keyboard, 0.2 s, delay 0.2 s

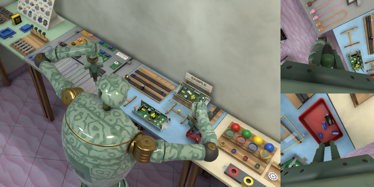R 357 1530 1076, 0 100 1, 50 1 -86, 19. L -243 1345 1348, 0 100 -1, 98 0 21, 29. Base. Camera 1602, 2 75 67, 100 -2 0

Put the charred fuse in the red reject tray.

R> f19 w1 x19 L> x10
